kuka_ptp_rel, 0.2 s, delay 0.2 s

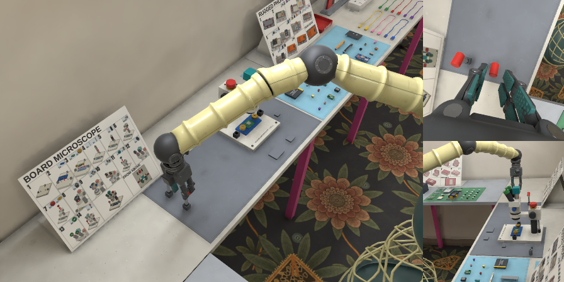R joints 110 -1 42 55 -46 -77 156, 926 29 128, -9 -15 -99, -88 48 1, 34. Torso joints 577. Camera 677 794 1204, 13 -67 -73, -98 -20 0

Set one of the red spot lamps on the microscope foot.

PTP_REL {A1 -0.09, A2 0.04, A3 -0.11, A4 0.09, A5 -0.01, A6 0.19, A7 0.00}
